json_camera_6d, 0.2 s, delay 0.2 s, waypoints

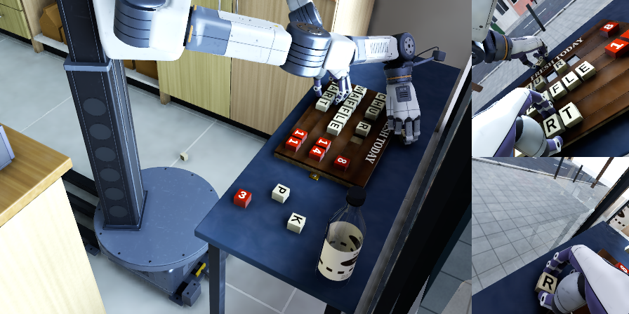R 448 -63 1244, 18 71 68, -3 69 -72, 27, tips 15 26 124, 24 67 126, 7 68 125, -10 40 65, -21 39 59. L 258 -172 1333, -4 73 68, -86 -37 34, 37, tips 14 -22 124, 23 -74 125, 7 -74 125, -10 -42 57, -22 -41 52. Base. Camera 1588, 3 -72 -69
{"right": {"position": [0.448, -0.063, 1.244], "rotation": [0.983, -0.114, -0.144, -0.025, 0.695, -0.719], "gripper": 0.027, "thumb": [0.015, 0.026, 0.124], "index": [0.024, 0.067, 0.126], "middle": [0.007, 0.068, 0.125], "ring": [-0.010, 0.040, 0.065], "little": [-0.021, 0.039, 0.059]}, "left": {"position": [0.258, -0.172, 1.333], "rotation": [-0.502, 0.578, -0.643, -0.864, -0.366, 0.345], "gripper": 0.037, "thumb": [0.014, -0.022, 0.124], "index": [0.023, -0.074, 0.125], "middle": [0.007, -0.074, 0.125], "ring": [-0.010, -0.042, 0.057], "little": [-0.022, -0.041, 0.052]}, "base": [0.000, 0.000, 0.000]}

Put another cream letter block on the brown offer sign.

{"right": {"position": [0.447, -0.082, 1.225], "rotation": [0.984, -0.109, -0.144, -0.030, 0.691, -0.722], "gripper": 0.011, "thumb": [0.017, 0.043, 0.120], "index": [0.023, 0.057, 0.123], "middle": [0.006, 0.059, 0.122], "ring": [-0.010, 0.040, 0.059], "little": [-0.021, 0.040, 0.053]}, "left": {"position": [0.258, -0.187, 1.320], "rotation": [-0.502, 0.578, -0.643, -0.864, -0.366, 0.345], "gripper": 0.042, "thumb": [0.014, -0.018, 0.124], "index": [0.023, -0.076, 0.125], "middle": [0.007, -0.077, 0.125], "ring": [-0.010, -0.041, 0.064], "little": [-0.022, -0.040, 0.058]}, "base": [0.000, 0.000, 0.000]}
